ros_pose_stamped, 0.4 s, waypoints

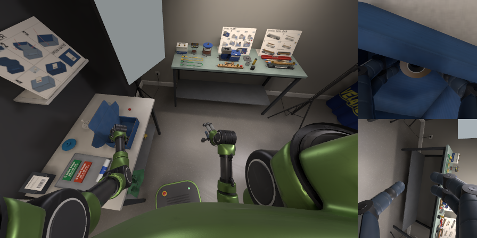R 440 -261 243, 83 9 -54, 54 6 84, 40, tips 0 -29 145, 12 28 147, -12 28 147. L 563 381 23, 11 0 -99, 5 100 1, 57, tips 0 37 145, 12 -37 147, -12 -37 146. Base. Camera 102 -12 951, 53 -10 -84, -18 -98 0
right_pose: {position: {x: 0.4404, y: -0.2606, z: 0.2433}, orientation: {x: 0.587, y: 0.654, z: 0.354, w: 0.320}}
right_gripper: {position: 0.0396}
right_thumb: {thumb_x: 0.0000, thumb_y: -0.0288, thumb_z: 0.1454}
right_index: {index_x: 0.0115, index_y: 0.0278, index_z: 0.1465}
right_middle: {middle_x: -0.0115, middle_y: 0.0278, middle_z: 0.1465}
left_pose: {position: {x: 0.5633, y: 0.3807, z: 0.0226}, orientation: {x: 0.024, y: 0.998, z: 0.004, w: 0.053}}
left_gripper: {position: 0.0575}
left_thumb: {thumb_x: 0.0000, thumb_y: 0.0373, thumb_z: 0.1449}
left_index: {index_x: 0.0115, index_y: -0.0370, index_z: 0.1467}
left_middle: {middle_x: -0.0115, middle_y: -0.0375, middle_z: 0.1465}
base: {forward: 0.0000, left: 0.0000, turn_left: 0.000}

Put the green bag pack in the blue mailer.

right_pose: {position: {x: 0.4403, y: -0.2606, z: 0.2434}, orientation: {x: 0.587, y: 0.654, z: 0.354, w: 0.320}}
right_gripper: {position: 0.0398}
right_thumb: {thumb_x: 0.0000, thumb_y: -0.0292, thumb_z: 0.1451}
right_index: {index_x: 0.0115, index_y: 0.0282, index_z: 0.1466}
right_middle: {middle_x: -0.0115, middle_y: 0.0282, middle_z: 0.1466}
left_pose: {position: {x: 0.5632, y: 0.3809, z: 0.0281}, orientation: {x: 0.024, y: 0.998, z: 0.004, w: 0.053}}
left_gripper: {position: 0.0621}
left_thumb: {thumb_x: 0.0000, thumb_y: 0.0403, thumb_z: 0.1459}
left_index: {index_x: 0.0115, index_y: -0.0389, index_z: 0.1467}
left_middle: {middle_x: -0.0115, middle_y: -0.0389, middle_z: 0.1464}
